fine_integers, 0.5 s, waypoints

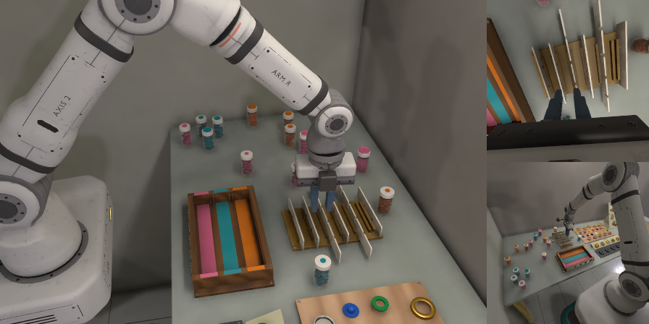R 618 -26 83, 0 0 -100, 98 -21 0, 18. Base. Camera 347 -622 704, 14 78 -61, 97 -22 -5
61791,-2579,8269,24442,19694,20,1849,0,0,0

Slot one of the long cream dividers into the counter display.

63598,-503,7141,23094,21238,-14,1849,-3,0,0
